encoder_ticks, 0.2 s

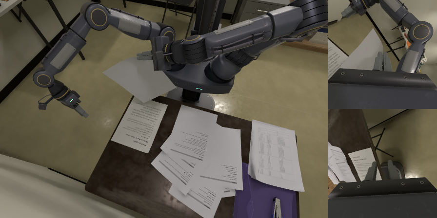R joints 33 44 3 58 8 75 -20, 554 -429 132, 14 44 -89, -21 -86 -46, 28. L joints -8 28 43 103 32 30 -24, 344 -188 373, -5 -90 -43, -64 -30 71, 2. Torso joints 479. Base. Camera 778 60 834, -46 -17 -87, -32 95 -1
2423,2551,2083,2703,2137,2899,1818,28,1961,2366,2533,3219,2414,2388,1778,2,479,0,0,2048

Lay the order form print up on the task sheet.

2425,2564,2071,2669,2137,2921,1848,28,1844,2424,2493,3182,2383,2317,1833,0,479,0,0,2048
